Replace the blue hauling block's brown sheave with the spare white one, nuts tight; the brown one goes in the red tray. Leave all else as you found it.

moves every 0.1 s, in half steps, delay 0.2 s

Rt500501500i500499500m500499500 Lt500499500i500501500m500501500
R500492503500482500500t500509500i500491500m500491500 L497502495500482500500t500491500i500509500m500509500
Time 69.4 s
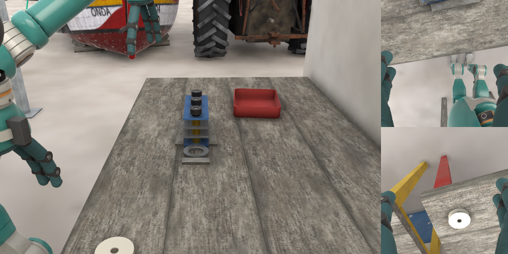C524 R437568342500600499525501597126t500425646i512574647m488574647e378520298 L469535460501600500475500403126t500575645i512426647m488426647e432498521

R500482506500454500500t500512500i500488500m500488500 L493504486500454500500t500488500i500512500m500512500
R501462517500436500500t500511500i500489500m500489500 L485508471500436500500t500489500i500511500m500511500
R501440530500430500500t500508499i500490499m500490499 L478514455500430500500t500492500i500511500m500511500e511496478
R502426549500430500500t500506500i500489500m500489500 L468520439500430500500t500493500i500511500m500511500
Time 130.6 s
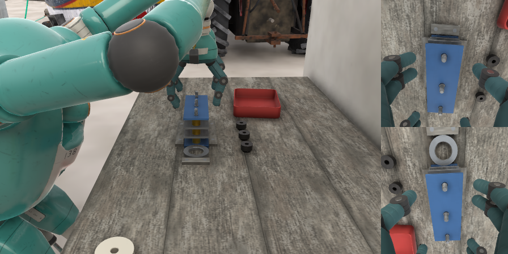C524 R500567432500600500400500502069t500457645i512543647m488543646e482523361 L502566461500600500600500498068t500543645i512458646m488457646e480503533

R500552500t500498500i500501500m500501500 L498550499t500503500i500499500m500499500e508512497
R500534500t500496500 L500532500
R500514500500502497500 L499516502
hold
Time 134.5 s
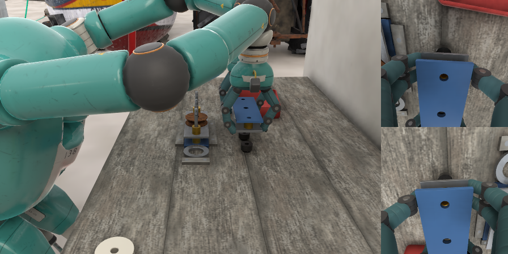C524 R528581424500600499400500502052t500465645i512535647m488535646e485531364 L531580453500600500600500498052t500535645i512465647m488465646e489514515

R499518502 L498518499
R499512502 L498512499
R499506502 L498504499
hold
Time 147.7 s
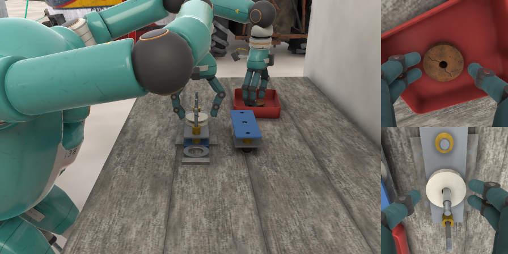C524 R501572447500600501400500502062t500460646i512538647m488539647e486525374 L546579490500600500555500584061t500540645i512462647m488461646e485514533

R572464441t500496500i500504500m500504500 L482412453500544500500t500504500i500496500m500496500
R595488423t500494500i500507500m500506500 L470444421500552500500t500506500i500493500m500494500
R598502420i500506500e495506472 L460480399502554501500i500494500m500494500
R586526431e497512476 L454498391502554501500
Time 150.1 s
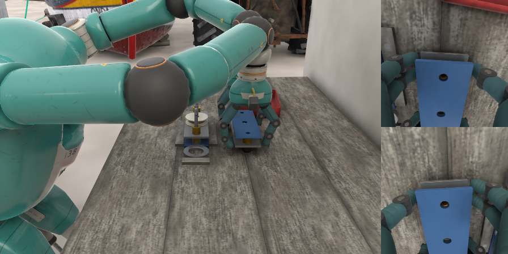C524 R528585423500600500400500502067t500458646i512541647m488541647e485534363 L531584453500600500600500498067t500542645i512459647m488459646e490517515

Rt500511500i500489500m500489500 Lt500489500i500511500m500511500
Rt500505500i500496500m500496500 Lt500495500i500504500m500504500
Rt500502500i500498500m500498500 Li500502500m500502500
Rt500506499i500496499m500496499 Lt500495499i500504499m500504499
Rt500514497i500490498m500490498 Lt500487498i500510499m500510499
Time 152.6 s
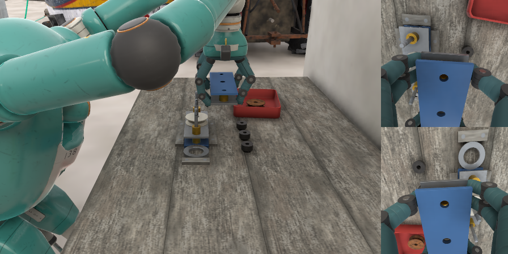C524 R510561429500600500400500503052t500465645i512535646m488534646e481521362 L513559458500600500600500498052t500534645i512465647m488465647e482502526

R454508513 L453508512e488494524
R475516508 L474516506
R490516502 L490516502
R499512502 L497514500
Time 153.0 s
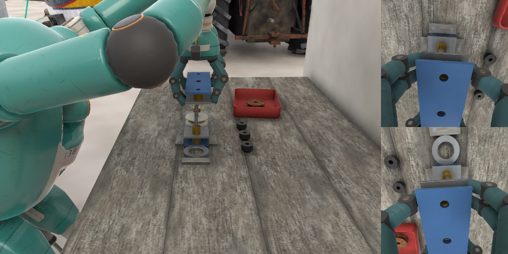C524 R500563432500600500400500503052t500465645i512535646m488535646e481521361 L502561461500600500600500498052t500534645i512465647m488465647e479501532

hold
R499500502
hold
hold
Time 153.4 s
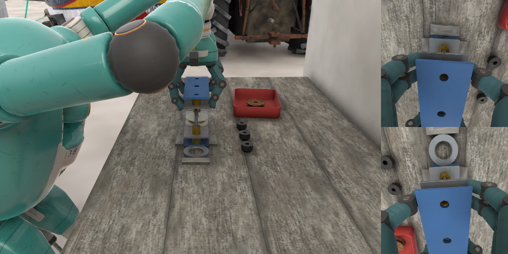C524 R500565432500600500400500503052t500465645i512535646m488535646e481522361 L502563461500600500600500498052t500535645i512465647m488465647e479502532

hold
R499500502 L499502502
R499504502 L499506502
R499508502 L499508502
R500510500 L498508499
R500508500 L498508499
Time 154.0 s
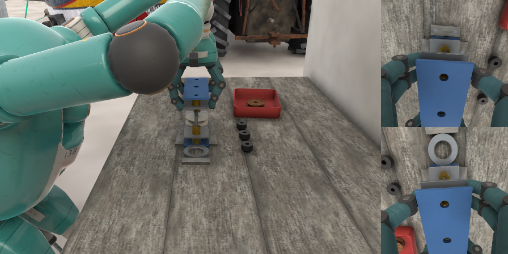C524 R499566432500600501400500503052t500465645i512535646m488535646e482522361 L502565461500600500600500498052t500535645i512465647m488465647e479502532

R500508500 L500508500
R500508500 L500508500
R499510502 L500508500
R499510502 L498508499
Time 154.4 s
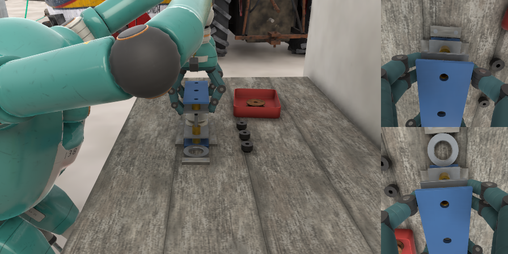C524 R500568432500600500400500502052t500465645i512535646m488535646e482524360 L502567461500600500600500498052t500535645i512465647m488465647e480503532

R500508500 L498508499
R500508500 L498508499
R500508500 L498510499
R499508502 L500510500
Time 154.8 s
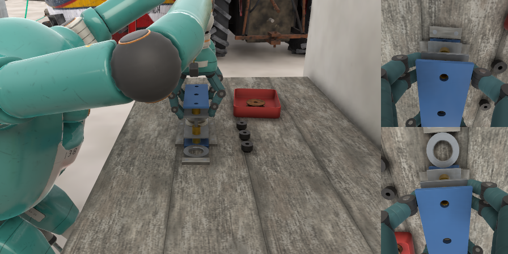C524 R500570432500600501400500502052t500465645i512535646m488535646e482525360 L502569461500600500600500498052t500535645i512465647m488465647e481504532

R499508502 L500508500
R500510500 L500508500
R500510500 L498508499
R500508500 L498508499
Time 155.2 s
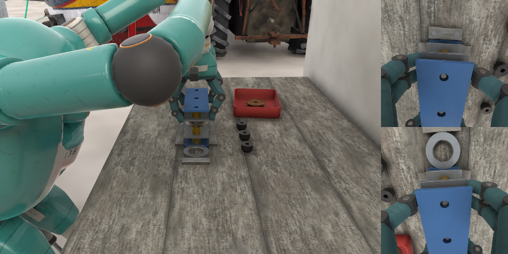C524 R500573432500600500400500502052t500465645i512535646m488535646e482526360 L502572461500600500600500498052t500535645i512465647m488465647e481506533

R499508502 L498508499
R499508502 L499508502
R500508500 L500508500
R500508500 L500508500
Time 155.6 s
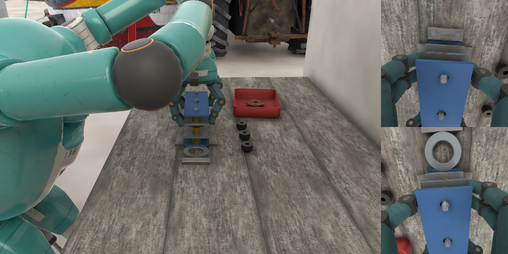C524 R499575432500600501400500502052t500465645i512535646m488535646e482528360 L502574461500600500600500498052t500535645i512465647m488465647e482506533

R500506500 L498508499
hold
hold
R500502500t500516497i500487498m500488498 L498500499t500485497i500512498m500513498
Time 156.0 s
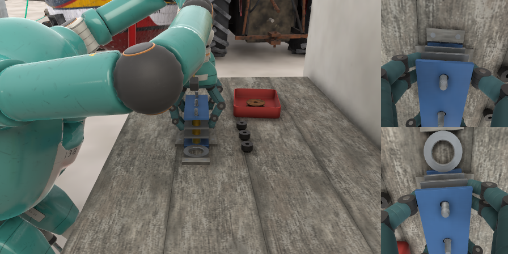C524 R500577432500600501400500502053t500465645i512535646m488535646e483529359 L502576461500600500600500498052t500535645i512465647m488465647e482507532

Rt500505499i500496499m500496499 Lt500495499i500504499m500504499
Rt500499500i500501500m500501500 Lt500501500i500499500m500499500
R500500500t500498500i500502500m500502500 L500498500t500502500i500498500m500498500
R500488500t500497500i500503500m500503500 L500486500t500503500i500497500m500497500
R500468500t500496500i500504500m500504500e496478502 L500468500t500503500i500496500m500496500
R498438499t500494500i500505500m500505500e493462505 L502440501t500505500i500495500m500495500
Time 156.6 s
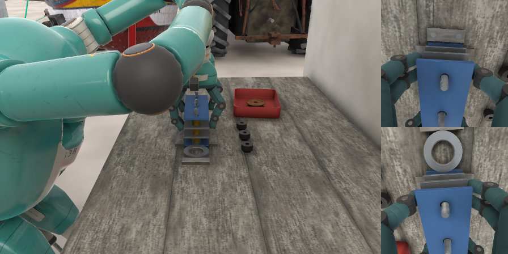C524 R500576432500600501400500502058t500462645i512537646m488537646e483528360 L502575461500600500600500498058t500538645i512463647m488463647e482507532

R507420498e492456509 L510422498
R546436487 L549436486
R589468473t500505500i500495500m500495500 L590470475t500495500i500505500m500505500e519500448
R612498467t500512500i500488500m500488500 L614498469t500488500i500512500m500512500e529514433
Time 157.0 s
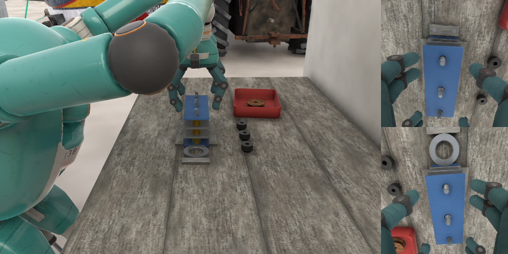C524 R506562430500600501400500503067t500457645i512541646m488542646e481521361 L508561459500600500600500498066t500542645i512459647m488459647e480503530

R611518466t500512500i500488500m500488500 L613518470t500488500i500512500m500512500
R583548474i500493500m500493500 L584548480t500496500i500503500m500503500
R550570485t500505499i500496499m500496499 L550570488t500494499i500504499m500505499
R524566494t500503500i500497500m500497500 L524566494t500497500i500504500m500504500
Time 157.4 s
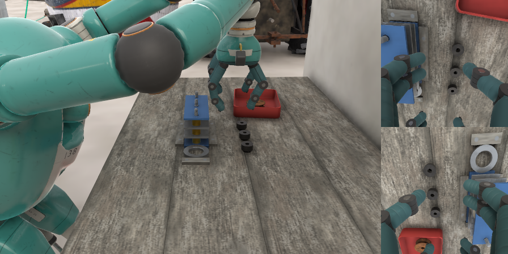C524 R525566424499600501400499503045t500469645i512530647m488531646e483525364 L527565454499600500600501498045t500532645i512469647m488469647e487508517

R508544499t500505499i500496499m500497499 L507544498t500496499i500504499m500504499
R499520502t500511497i500491498m500491498 L500520500t500489497i500509498m500509498
Rt500501500i500499500m500499500 Lt500499500i500501500m500501500
R500500500t500507499i500495500m500495500 Lt500493499i500505499m500506499
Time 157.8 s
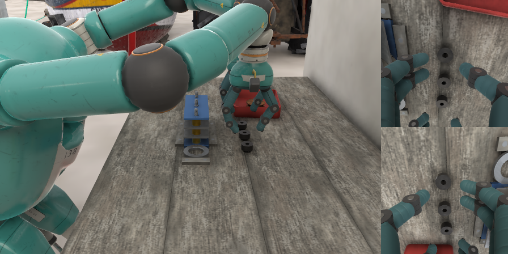C524 R528576423500600500400500502030t500477644i512524645m488524645e484530364 L530575454500600500600500498031t500523643i512475645m488476645e489513515

Rt500496502i500502502m500502502 Lt500504502i500498501m500498501
R500502500i500502501 L500502500
R503510500m500502501 L503510500
R507522498t500500501i500499500m500499500 L506522500t500500501i500501501m500501501
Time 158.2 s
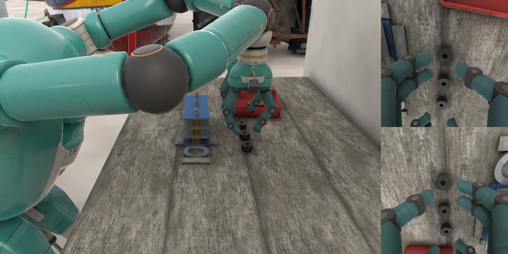C524 R528576423500600500400500502034t500475645i512525647m488525647e484530364 L531575454500600500600500498034t500526645i512475646m488475646e489513515

R507536498t500505499i500495499m500496499e501510498 L506536500t500496499i500502500m500502500
R506544500t500503500i500497500m500496500 L503546500t500497500i500502500
R503538500t500505500i500495500m500495500 L500540500t500495500i500505500m500505500
R500528500t500504500m500496500 L500526500498500499500
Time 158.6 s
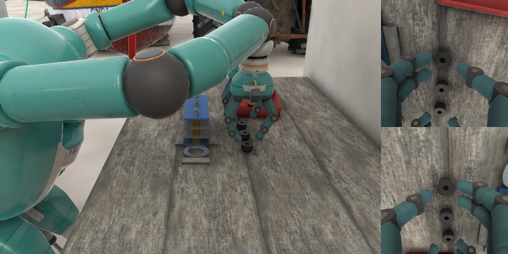C524 R529583423500600500400500502028t500477645i512522646m488523646e485533363 L531582453500600500600500498031t500524645i512476646m488476646e490517515

R500514500t500505500i500495500m500495500 L500512500t500496500i500504500m500504500
Ri500495500m500495500 Lt500496500i500505500m500505500
R500500500498498499500t500504499i500497499m500497499 Li500505500
Rt500510496i500493497m500493497 Lt500496499i500503499m500503499
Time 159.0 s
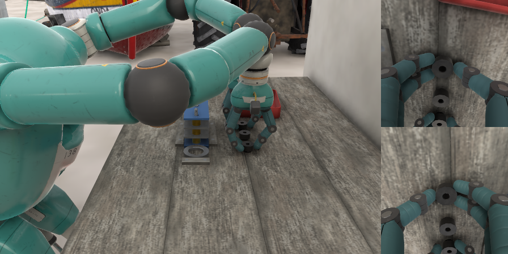C524 R529587423500600500400500502020t500481646i512518647m488518647e485535363 L531586453500600500600500498021t500519645i512481647m488481647e491518516

R500500500500500500500t500516493i500490496m500490496 Lt500490496i500506497m500506497
Lt500484493i500510496m500511496
R500496500t500515494i500489496m500489496 L500498500m500510496
R500484500 L500486500i500511496m500511496
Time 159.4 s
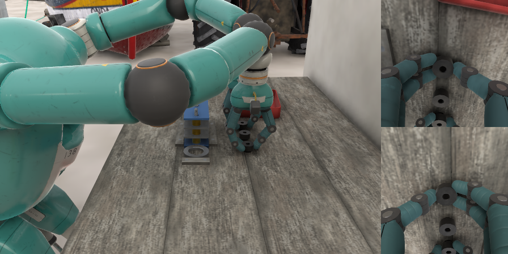C524 R529587423500600500400500502017t500483644i512517646m488517646e485535363 L531586453500600500600500498017t500517645i512482646m488483646e491518516

R500466500500496500500 L500466500500494500500i500512496
R498434499500472500500 L500434500500472500500
R494406500501448498500 L496408502502448501500e481450494
R475394508501436498500 L478394507502438501500e472434502
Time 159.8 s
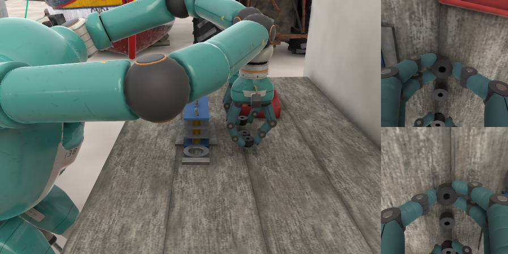C524 R529579423500600500400500493017t500483644i512517646m488517646e485531364 L531579453500600500600500507017t500517644i512482646m488483646e490515516

R451400514500434500500 L453402515502436501500
R418436525500434500500e488466490 L418436525502436501500
R393474532500436500500e489480482 L393474532502434501500
R395494531500436500500 L395494531502434501500
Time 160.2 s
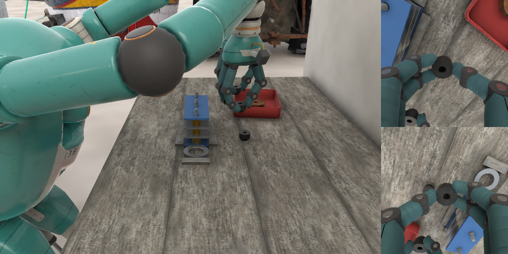C524 R516560427501600501418501443017t500483644i512517646m488517646e483522364 L518559457500600500582500557017t500517644i512482646m488483646e483501520

R413502525499436502500 L411500527502434501500
R444514516499436502500 L443512517502434501500e485498532
R474520509500440500500 L475518508499440502500e498508517
R492514503502462501500 L493514502500462503500e502506507
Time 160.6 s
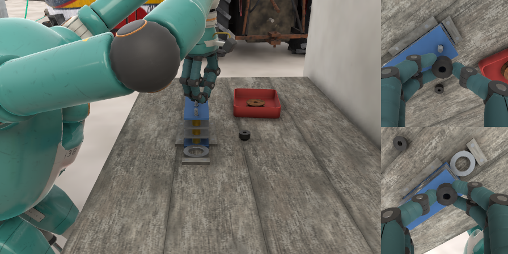C524 R500560432501600500449500414017t500483644i512517646m488517646e482523362 L503559462501600500551499586017t500517644i512482646m488483646e476496531

hold
hold
R500498500500500500500
hold
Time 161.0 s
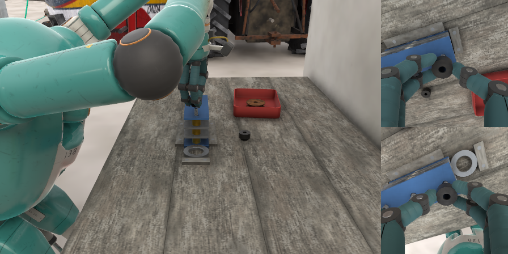C524 R499562432500600500464500407017t500483644i512517646m488517646e483524362 L502561462500600500536500593017t500517644i512482646m488483646e476497532

R502500501
R502504501 L500504500
R502506501 L502506501
R502508501 L502508501
R502510501 L500510500
R500510500 L500512500
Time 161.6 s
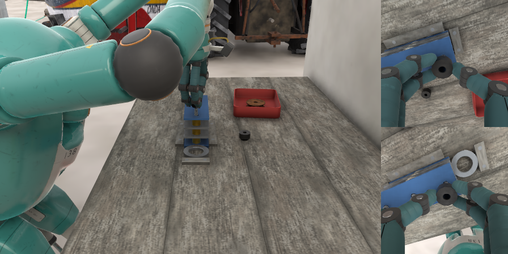C524 R500563432500600500464500407017t500483644i512517646m488517646e483525362 L502562462500600500536500593017t500517644i512482646m488483646e476497532

R500510500 L500510500
R501512498 L500510500
R502512501 L500510500
R502510501 L500510500
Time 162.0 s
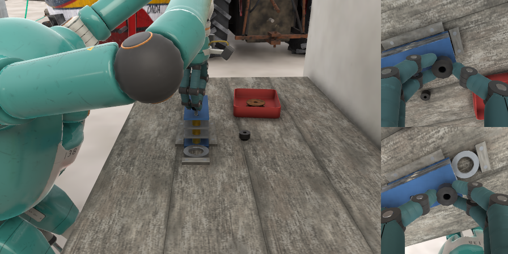C524 R500565432500600500464500407017t500484644i512517646m488517646e483526362 L502564462500600500536500593017t500517644i512482646m488483646e477498532

R500508500 L500508500
hold
R502502501
hold
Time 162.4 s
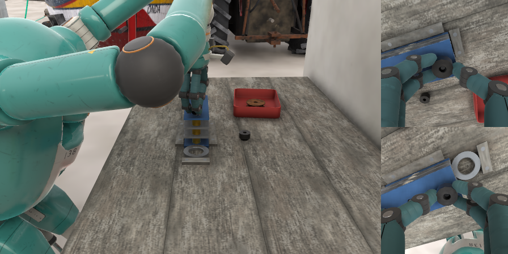C524 R500567432500600500464500407017t500484645i512518646m488517646e483527361 L502566462500600500536500593017t500517644i512482646m488483645e477499532

hold
R501500498503550500500 L500500500496548499500
R503500497506598502500e492488485 L501500498491598498500
R503500497505618504500 L501500498493618496500
R503500497502620504500 L500500497497620495500
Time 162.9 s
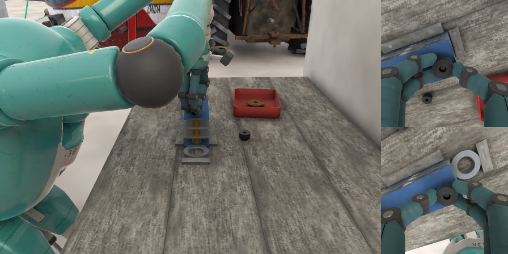C524 R500567432500600502434502425017t500484645i512517646m488517646e482526360 L502566462500600497566502575017t500517644i512482646m488483646e478501534

R501500498500620503500e492480493 L500500497498620496500e509520502
R500500497500620503500 L500500497498620496500
R500498497499620504500 L498500499500620494500
R500498497500620506500e493480496 L498500499500620494500e509518502
